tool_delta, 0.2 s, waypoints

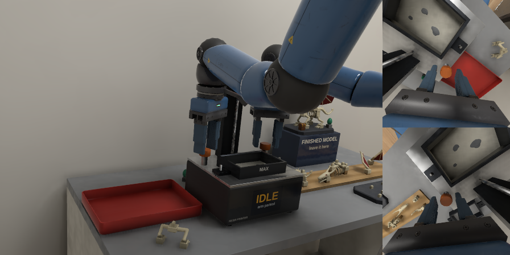R 223 274 977, 0 100 0, -100 0 -7, 44. L 56 269 884, 0 100 1, -59 0 -81, 44. Base. Camera 420, 2 24 97, 100 -7 0

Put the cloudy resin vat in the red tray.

R499498484499500502488 L511501481504502492488 B500500500
